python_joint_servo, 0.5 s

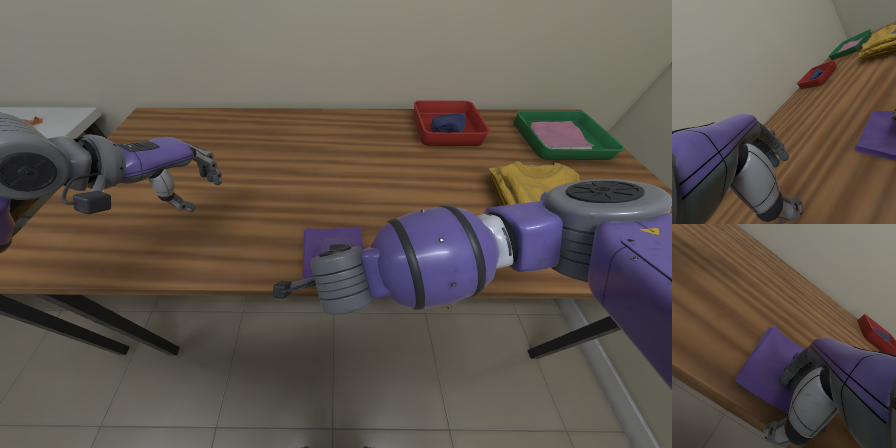R joints 96 23 -105 118 24 -88 105, 418 7 16, -1 0 -100, 100 0 -1, 50, tips 15 14 124, 21 78 125, 4 80 125, -13 80 122. L joints 50 67 -20 121 66 -54 9, 503 240 177, 19 -12 -97, -84 49 -23, 49, tips 15 -15 124, 21 -79 125, 3 -80 126, -13 -80 122. Torso joints 413. Base. Head 0 52. Camera 168 0 506, 62 0 -78, 0 -100 0
right.servo_j([1.670, 0.402, -1.838, 2.067, 0.428, -1.542, 1.830])
right.gripper.move(0.050)
right.move_thumb(0.015, 0.014, 0.124)
right.move_index(0.021, 0.078, 0.125)
right.move_middle(0.004, 0.080, 0.125)
right.move_ring(-0.013, 0.080, 0.122)
left.servo_j([0.865, 1.167, -0.349, 2.113, 1.160, -0.946, 0.151])
left.gripper.move(0.049)
left.move_thumb(0.015, -0.015, 0.124)
left.move_index(0.021, -0.079, 0.125)
left.move_middle(0.003, -0.080, 0.126)
left.move_ring(-0.013, -0.080, 0.122)
torso.move(0.413)
base.move(0.000, 0.000, 0.000)
head.move(0.000, 0.902)

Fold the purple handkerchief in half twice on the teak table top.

right.servo_j([1.575, 0.326, -2.052, 2.131, -0.022, -1.789, 2.025])
right.gripper.move(0.049)
right.move_middle(0.004, 0.079, 0.125)
left.servo_j([0.868, 1.168, -0.348, 2.114, 1.162, -0.949, 0.152])
left.move_middle(0.004, -0.079, 0.126)
head.move(-0.002, 0.902)
